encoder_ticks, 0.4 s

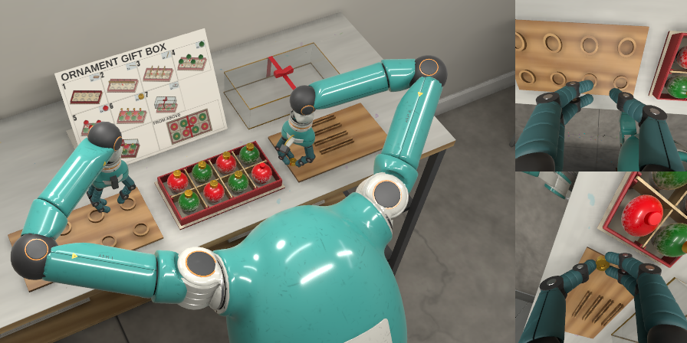R joints 144 82 -106 133 107 -74 41, 391 -192 75, 2 1 -100, 84 54 2, 12, tips 0 -15 145, 12 14 146, -12 13 146. L joints 118 95 -70 120 -72 97 -36, 430 300 132, 1 4 -100, 0 -100 -4, 23, tips 0 21 145, 12 -19 146, -12 -19 147. Torso joints 360. Base. Camera -585 524 1543, 53 -33 -79, -47 -88 5
3690,2985,843,3558,3268,1211,2518,12,0,-15,145,12,14,146,-12,13,146,3391,3127,1250,3410,1232,3150,1633,23,0,21,145,12,-19,146,-12,-19,147,360,0,0,2048

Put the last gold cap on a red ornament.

3697,2935,871,3519,3301,1202,2323,0,0,-6,142,12,8,144,-12,7,144,3389,3127,1249,3411,1231,3149,1633,22,0,21,145,12,-19,146,-12,-19,147,361,0,0,2048
